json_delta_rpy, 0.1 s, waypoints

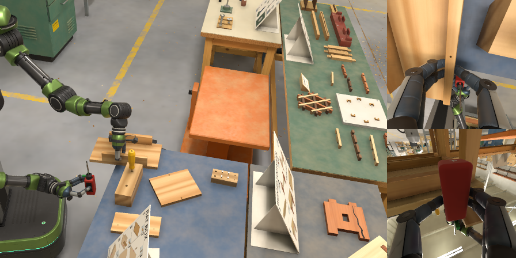R 426 -244 663, 98 0 18, 0 100 -3, 35, tips 0 -21 140, 12 31 148, -12 31 148. L 578 -240 835, 4 11 -99, -24 -96 -12, 9, tips 0 11 143, 12 -15 146, -12 -15 146. Base. Camera 554 -1557 2108, 20 74 -64, 98 -18 9

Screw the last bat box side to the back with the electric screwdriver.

{"right": {"position": {"x": 80.7, "y": -1.9, "z": -63.2}, "rotation": {"roll": 0.3, "pitch": -0.1, "yaw": 0.5}, "grip": 0.16, "thumb": {"thumb_x": 0.0, "thumb_y": 30.2, "thumb_z": -16.2}, "index": {"index_x": 0.0, "index_y": -32.2, "index_z": -11.0}, "middle": {"middle_x": 0.0, "middle_y": -31.3, "middle_z": -10.9}}, "left": {"position": {"x": -0.4, "y": 1.8, "z": -14.2}, "rotation": {"roll": 0.3, "pitch": 1.0, "yaw": -0.5}, "grip": 0.00, "thumb": {"thumb_x": 0.0, "thumb_y": -29.6, "thumb_z": -17.9}, "index": {"index_x": 0.0, "index_y": 27.8, "index_z": -13.5}, "middle": {"middle_x": 0.0, "middle_y": 28.8, "middle_z": -13.9}}, "base": {"forward": 0.5, "left": 0.1, "turn_left": 0.0}}
